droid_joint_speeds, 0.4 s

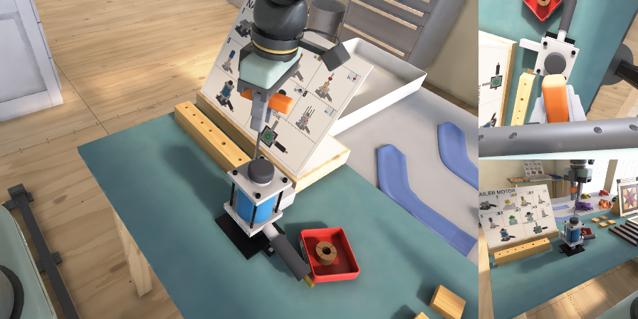R joints -9 17 -17 99 6 65 58, 524 -44 1133, 0 0 -100, -93 -37 0, 19. Torso joints 574. Camera 200 -342 1474, 49 51 -71, 78 -62 9

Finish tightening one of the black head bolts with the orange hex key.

[0.40, 0.21, 0.31, -0.28, -0.07, 0.07, -2.04, 1.00, 0.000]
